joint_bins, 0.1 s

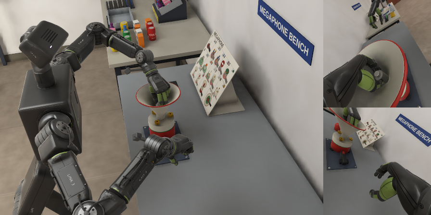R joints 42 69 -38 121 82 -54 -2, 450 -219 204, 15 15 -98, 69 69 21, 44, tips 15 17 124, 24 76 125, 7 77 125, -10 40 66, -21 39 59. L joints 100 62 -109 113 112 -38 -29, 437 153 180, 3 -13 -99, -38 92 -13, 25, tips 16 -26 124, 24 -66 126, 7 -66 124, -10 -43 56, -22 -42 51. Torso joints 453. Base. Camera 288 -1204 1163, 9 80 -59, 98 -18 -8

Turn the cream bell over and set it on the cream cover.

128 128 128 128 128 128 128 118 128 128 128 128 128 128 128 128 128 128 128 128 128 128 128 120 119 139 111 148 104 87 27 128 128 128 128 128 128 128 128 128 128 128 128 128 128 128 128 128 128 128
